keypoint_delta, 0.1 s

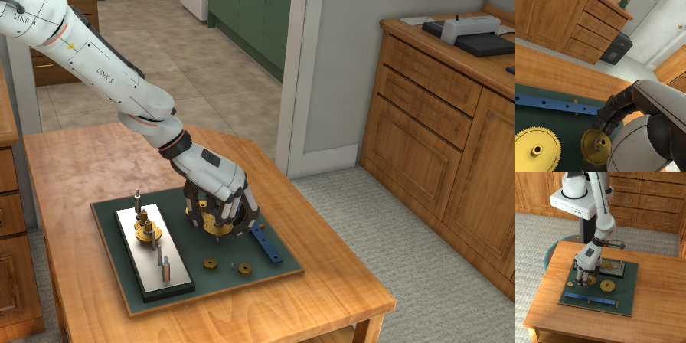R -32 721 944, 1 100 0, 100 -1 -9, 54, tips 21 29 176, 34 104 178, 9 105 177, -14 58 82, -30 58 74. Base. Camera 792, 4 53 85, 100 -7 0

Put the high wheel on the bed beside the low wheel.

R496463499514500497485501502t501512498i500495499m500495499r499501498l500501498 B500500500
